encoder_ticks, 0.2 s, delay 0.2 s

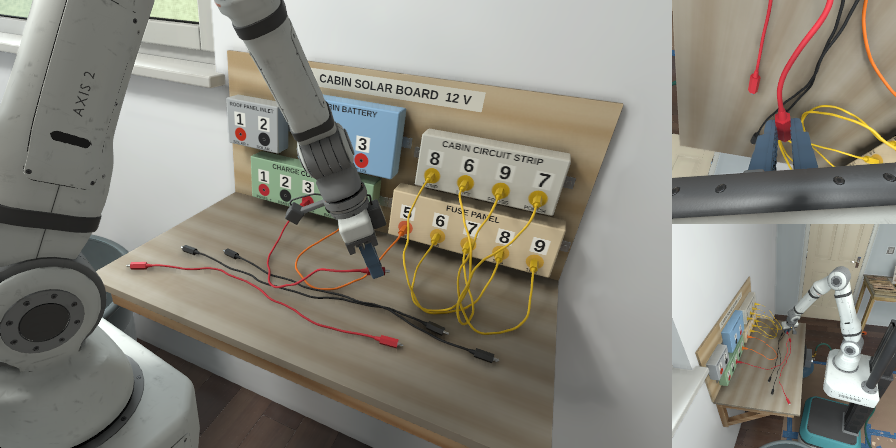R joints 13 19 130 -53 20 89, 494 -167 132, 25 -34 -91, 80 60 -1, 13. Torso joints 543. Camera -70 -435 547, 75 47 -48, 55 -83 6
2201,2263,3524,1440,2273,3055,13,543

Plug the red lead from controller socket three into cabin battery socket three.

2120,2258,3429,1670,2294,2707,0,543
